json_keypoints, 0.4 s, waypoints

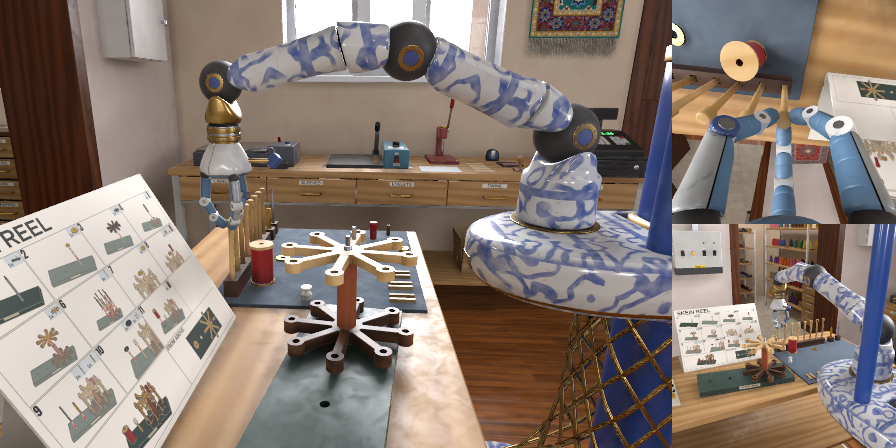R 685 68 161, 1 -1 -100, 39 92 0, 11, tips 0 -15 146, 13 7 146, -9 5 147. Base. Camera 419 904 405, 7 -96 -28, -100 -7 0
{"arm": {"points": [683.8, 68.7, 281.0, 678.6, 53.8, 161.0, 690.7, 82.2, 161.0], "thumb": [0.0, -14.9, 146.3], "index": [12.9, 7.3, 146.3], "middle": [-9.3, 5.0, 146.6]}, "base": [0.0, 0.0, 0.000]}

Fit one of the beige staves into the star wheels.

{"arm": {"points": [683.9, 68.9, 298.6, 680.9, 59.0, 178.6, 688.7, 77.3, 178.5], "thumb": [0.0, -6.1, 142.0], "index": [1.4, 0.6, 139.4], "middle": [2.0, -1.2, 139.4]}, "base": [0.1, 0.0, 0.000]}
